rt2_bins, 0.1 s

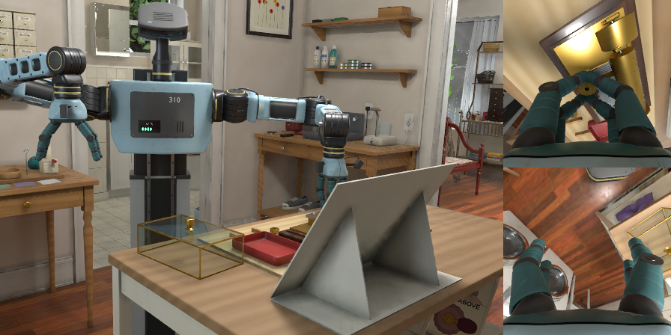R 447 -235 241, 0 0 -100, 7 100 0, 112, tips 19 -66 131, 19 66 131, -19 66 131, -19 -66 131. L 436 449 98, 0 0 -100, 100 9 0, 0, tips 19 4 130, 19 -5 130, -19 -5 130, -19 3 130. Base. Camera 1703 -63 435, -96 21 -18, 21 98 3

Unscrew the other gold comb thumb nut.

0 128 128 128 128 128 128 0 128 128 128 128 128 128 128 128 128 128 128 128 128 128 128 128 128 169 255 128 128 128 128 128 128 128 128 128 128 128 128 128 128 128
